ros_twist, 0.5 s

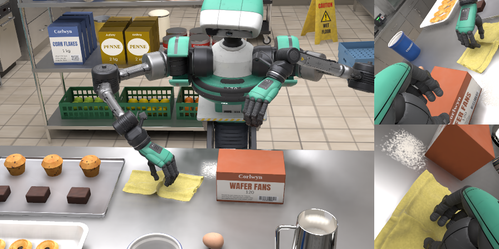R 534 -219 31, 0 -2 -100, 16 99 -2, 26, tips 15 26 124, 21 67 125, 4 67 125, -13 68 122, -28 70 109. L 448 67 198, 9 -10 -99, -73 67 -14, 26, tips 15 -26 124, 21 -67 125, 4 -68 125, -13 -68 122, -27 -70 109. Camera 1702 -12 872, -87 -9 -48, -8 100 -4

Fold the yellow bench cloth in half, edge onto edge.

right_twist: {linear: {x: 0.000, y: 0.000, z: 0.052}, angular: {x: 0.00, y: 0.00, z: 0.00}}
right_gripper: {position: 0.026}
right_thumb: {thumb_x: 0.000, thumb_y: 0.000, thumb_z: 0.000}
right_index: {index_x: 0.000, index_y: 0.000, index_z: 0.000}
right_middle: {middle_x: 0.000, middle_y: 0.000, middle_z: 0.000}
right_ring: {ring_x: 0.000, ring_y: 0.000, ring_z: 0.000}
right_little: {little_x: 0.000, little_y: 0.000, little_z: 0.000}
left_twist: {linear: {x: 0.000, y: 0.000, z: 0.000}, angular: {x: 0.00, y: 0.00, z: 0.00}}
left_gripper: {position: 0.026}
left_thumb: {thumb_x: 0.000, thumb_y: 0.000, thumb_z: 0.000}
left_index: {index_x: 0.000, index_y: 0.000, index_z: 0.000}
left_middle: {middle_x: 0.000, middle_y: 0.000, middle_z: 0.000}
left_ring: {ring_x: 0.000, ring_y: 0.000, ring_z: 0.000}
left_little: {little_x: 0.000, little_y: 0.000, little_z: 0.000}
